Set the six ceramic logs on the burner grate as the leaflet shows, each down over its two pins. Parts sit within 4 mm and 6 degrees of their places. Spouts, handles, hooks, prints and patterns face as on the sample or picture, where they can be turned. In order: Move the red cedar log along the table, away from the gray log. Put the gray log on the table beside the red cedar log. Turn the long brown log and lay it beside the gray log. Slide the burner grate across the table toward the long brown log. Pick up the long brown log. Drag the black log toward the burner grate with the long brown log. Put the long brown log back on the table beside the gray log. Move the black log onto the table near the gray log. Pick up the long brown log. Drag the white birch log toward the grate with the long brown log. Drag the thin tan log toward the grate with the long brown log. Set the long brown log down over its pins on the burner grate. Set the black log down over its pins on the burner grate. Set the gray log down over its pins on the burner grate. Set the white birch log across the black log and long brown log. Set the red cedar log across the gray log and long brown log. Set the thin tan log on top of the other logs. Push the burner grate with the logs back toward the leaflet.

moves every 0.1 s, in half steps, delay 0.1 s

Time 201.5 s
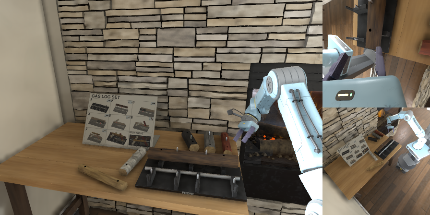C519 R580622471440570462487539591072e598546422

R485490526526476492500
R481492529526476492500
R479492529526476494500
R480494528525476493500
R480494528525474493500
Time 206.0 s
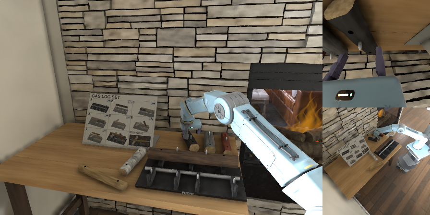C519 R528638520495591541401500488072e558568426

R502534517500498500500
R501544519500496500500
R501546522
R502542520
R501534514
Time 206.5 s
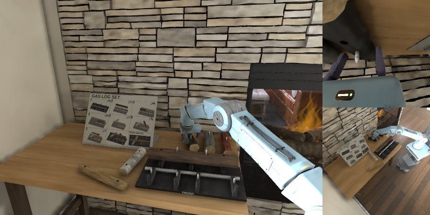C519 R528648524494591541401500485072e558577430

R500526512500500500460
R505512507500500500460
R507504504500500500460
R504500500500500500460
R500500500500500500490
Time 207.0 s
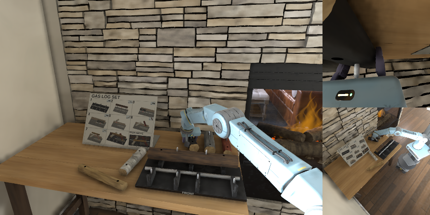C519 R529653527494591541401500485056e559584432

R500500500500500500490
R500500500500500500490
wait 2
R500486500
R500470500
R499440497
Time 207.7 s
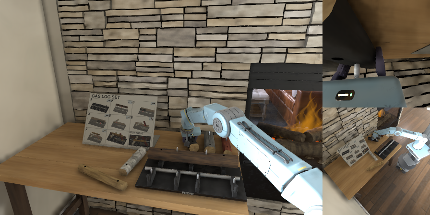C519 R529652527494591541401500485055e559584432

R500416493500502500500
R501406478500512500500
R499414465500524500500
R498430455501532498500
R500452452501536498500
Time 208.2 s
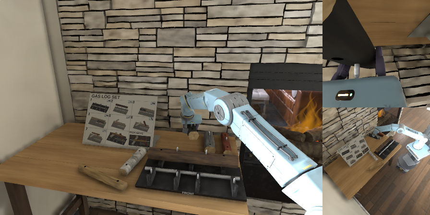C519 R529630521498591542400499497055e558569426

R500466447500538500500
R499474442498538499500
R498480439498538499500
R497486436499538497500
R497488436499538497500
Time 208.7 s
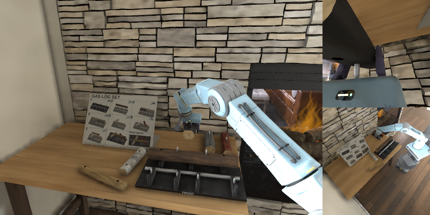C519 R529622506513591539405499533055e549555413

R494490434500538500500e472474456
R490490437500538500500
R488488436498538499500
R485490438499538497500
R482490439501538498500
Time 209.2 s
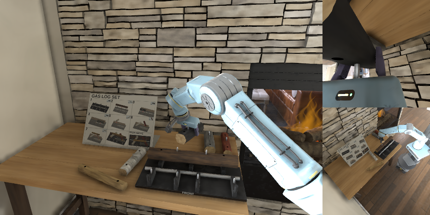C519 R527619489526591532423499564055e541548401

R477490440500538500500
R474490441498538499500
R473490443498538499500
R470490444500536500500
R466490446500536500500
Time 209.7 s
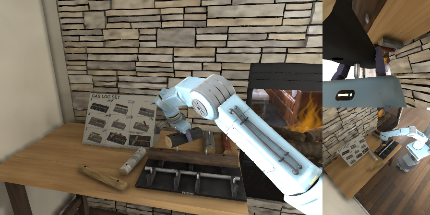C519 R520617472535591521451499587055e532547391

R464490447498538499500
R461494448498538499500
R463500449500536500500
R464510450500536500500
R467520453500538500500
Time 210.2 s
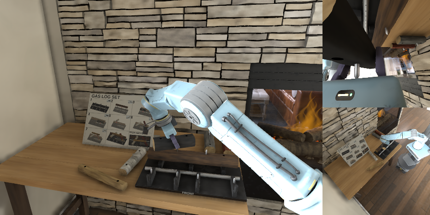C519 R510616458540591507485499599055e526550384

R470536460498536499500
R478546466498534499500
R487552479500528500500
R492554486499520502500
R497546494499512502500
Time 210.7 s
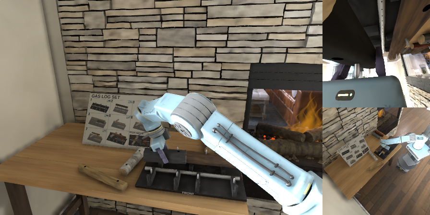C519 R504628449541591494516499599055e519557382

R499532497500506500500
R500514500
R500504500
hold
hold
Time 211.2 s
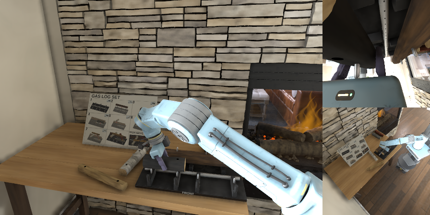C519 R503634448540591492520499598055e517561383

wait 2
R498502499
R498504499497500501500
R498504499
R500504500499500502500
R500506500
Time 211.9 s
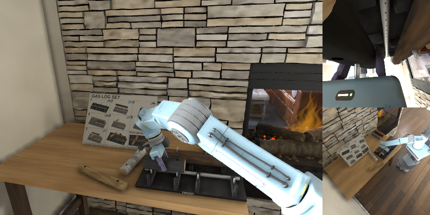C519 R503635448540591492520500598055e517562384

R500508500
R500508500
R500508500
R500508500
R500508500
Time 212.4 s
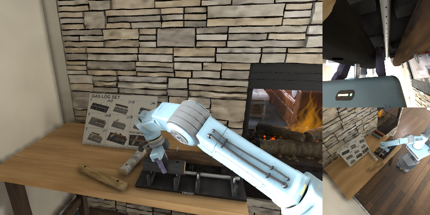C519 R503638448540591492520500598055e517563384

R500506500
R501506498
R501508498
R498508499
R500508500
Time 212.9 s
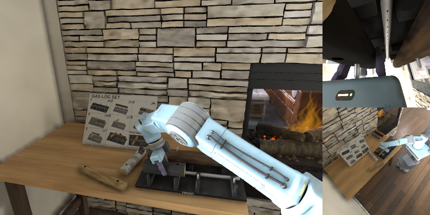C519 R503640448540591492520500598055e516564384

R500508500
R500508500
R500506500
hold
R500502500500500500514
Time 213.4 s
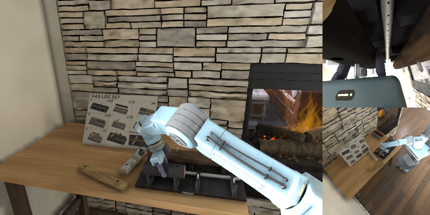C519 R503642448540591492520500598055e516565384

hold
R499502502
hold
R501500503
R501500505
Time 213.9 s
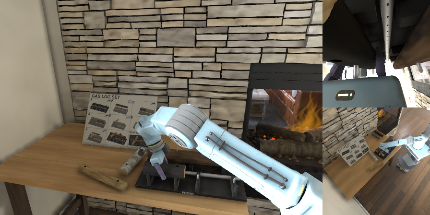C519 R503642448540591492520500598069e516565385

R501500505
R501500503
hold
hold
R500486500
R500470500
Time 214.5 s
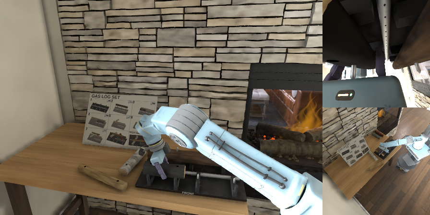C519 R503642449540591492520500598069e516566385

R502444501
R502424504500498500503
R512420519501488503500
R524428535500476504500
R531456546500468504500
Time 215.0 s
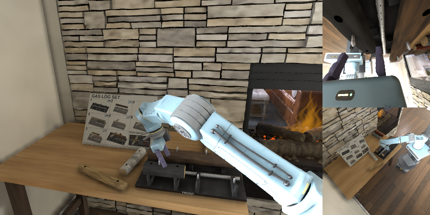C519 R504626451539592494516500599072e520558384

R535484552500464507500
R535504555500464507500
R537510556500464507500
R536516553499466506500
R536516553499464506500
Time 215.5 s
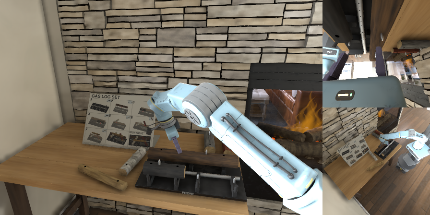C519 R514622465533594506483500599072e528552390

R537516556498464508500
R535514552498466508500
R535514552499464506500
R536516553497464505500
R536516553496466507500
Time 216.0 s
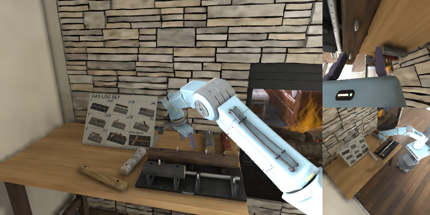C519 R524626480524596514450500587072e537551400

R535516552496464507500
R536514550497464505500
R537514551495464504500
R537514551494464506500
R536516553494464506500
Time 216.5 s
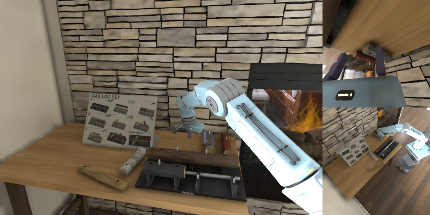C519 R534630495514598516424500565072e548554412

R536516553495464504500
R536516550494464503500
R537514551494464503500
R537516551494466503500
R537516551496470502500
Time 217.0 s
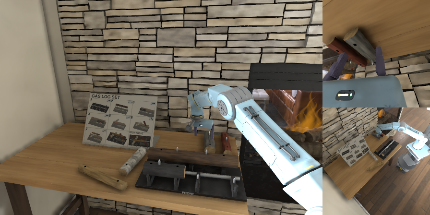C519 R544634509505599513406500535072e561564426

R536516553496474502500
R532512544497484501500
R523510529500494500500
R511504513500498500500
hold
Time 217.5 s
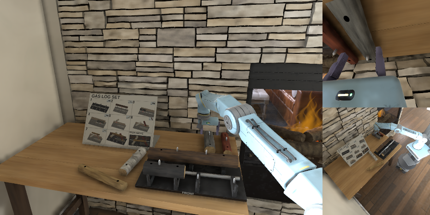C519 R553638521501599511401500516072e570583436

hold
hold
hold
R499510502
R501522503
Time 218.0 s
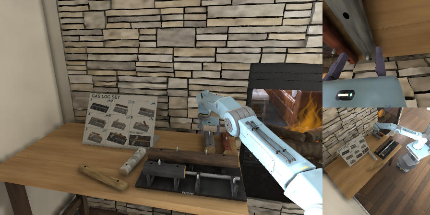C519 R554638522501599511401500516072e571585437

R502536504
R502544504
R504550505
R504546505
R505536503
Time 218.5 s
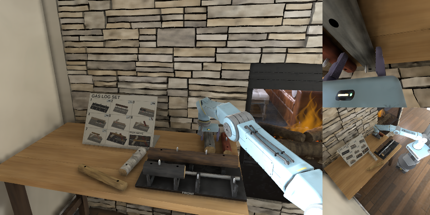C519 R555650523501599510401500516072e571590438

R503526502503500499460
R504512500503500499460
R504502500500500500460
R504500500500500500460
R500502500500500500460
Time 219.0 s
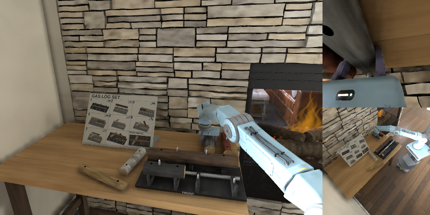C519 R556654523501599511401500516056e571592438

R500500500500500500490
R500500500500500500490
R500500500500500500490
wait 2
R500488500
R500474500
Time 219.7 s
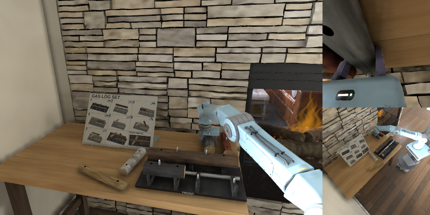C519 R556654523501599512401500516055e571592438

R501446498
R502422492
R506406478500510500500
R509408464500520500500
R512426454499526497500
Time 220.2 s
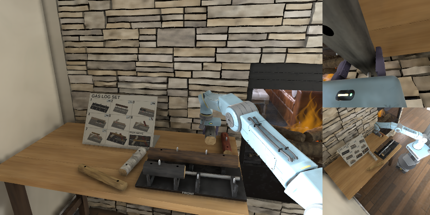C519 R557636520501599512402499521055e571579435

R513444445499532497500
R514462439500536500500
R517470434500536500500
R518478432498534499500
R516484428498534499500
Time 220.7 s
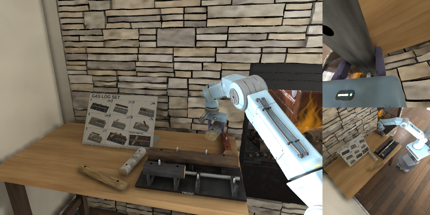C519 R561624504505599511414499551055e569553422

R514486427498536499500
R510486430498536499500
R507488428498536499500e492452449
R502488425498534499500
R498486427498534499500
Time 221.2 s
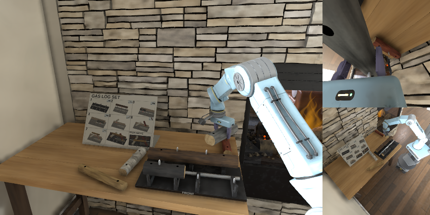C519 R564621484508599508436499577055e566537407

R493486427498536499500
R489486427498536499500
R485486429498534499500
R482486430500534500500
R480488431500536500500
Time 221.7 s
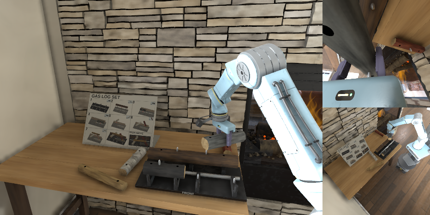C519 R561617464510599505465499594055e562527392

R478492430498536499500
R477500432498534499500
R478512434498534499500
R480524442500534500500
R484536456500530500500
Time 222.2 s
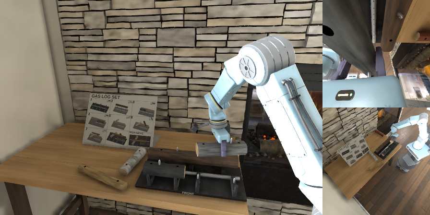C519 R555618445511599501499499600055e559522379

R489542466499526502500
R494550478497520501500
R496552486498514499500
R497544494500508500500
R499528497499504502500
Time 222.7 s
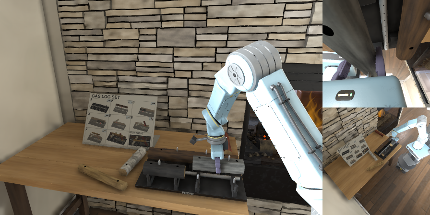C519 R553632438511599499519499598055e552525379

R501514498
R500504500500500500500
hold
hold
hold
hold
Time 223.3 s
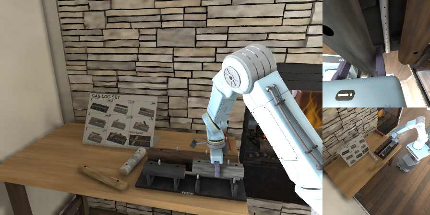C519 R553635438511599499520499598055e550527381

R499500502
R499504502
R500504500498500499500
R500504500
R500508500
R500510500
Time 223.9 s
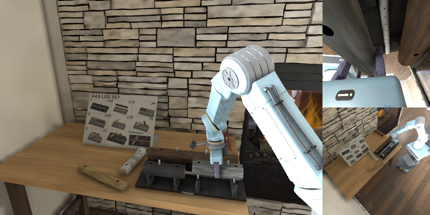C519 R553636438511599498520499598055e550528382

R500508500
R500508500
R500508500
R500510500
R501510498
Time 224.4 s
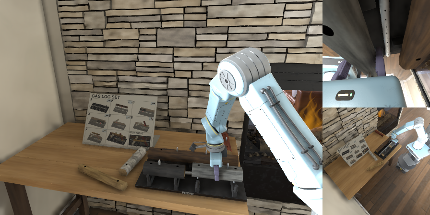C519 R553639438511599498520499598055e549529383

R501508498
R500508500
R500508500
R500508500
R500506500
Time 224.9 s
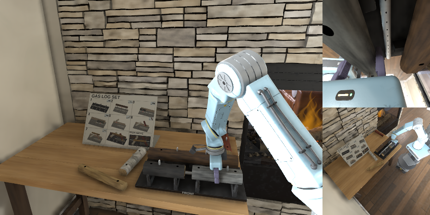C519 R553642438511599498520499598055e548531385

hold
R500502500500500500514
hold
hold
hold
